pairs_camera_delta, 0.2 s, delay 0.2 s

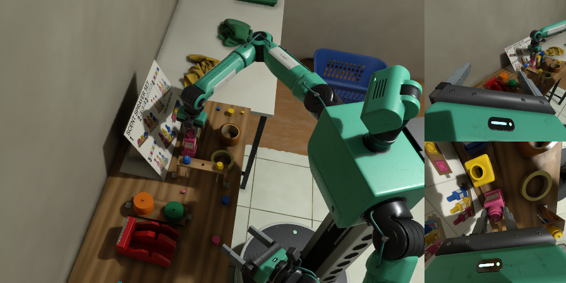R -88 -37 1633, -9 61 79, 94 30 -13, 36. L 72 258 1052, -72 -51 47, 64 -24 73, 110. Camera 1426, 9 -60 -79

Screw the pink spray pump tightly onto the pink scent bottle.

R: position x=+0 y=-1 z=+0 rotation rx=+3.5 ry=-24.3 rz=-31.8 grip=+7 | L: position x=+0 y=+0 z=+0
